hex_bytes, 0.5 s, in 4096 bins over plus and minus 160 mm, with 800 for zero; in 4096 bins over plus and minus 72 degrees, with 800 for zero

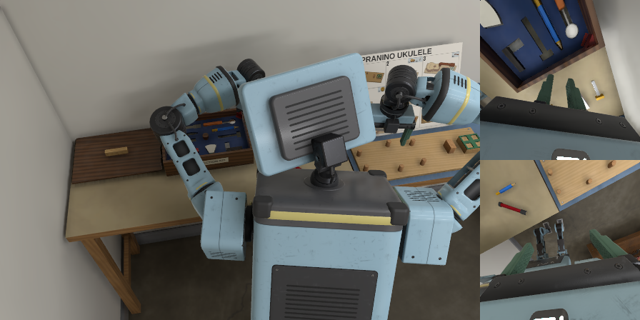R 373 911 781, 0 100 0, 100 0 -8, 110. L 8 1075 1027, 0 100 -1, 55 1 83, 26. Base. Camera 1183, -2 79 62, 100 3 0

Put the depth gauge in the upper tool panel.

8008008008008008000005A1D4088E7FD7FEB4BC36800800800
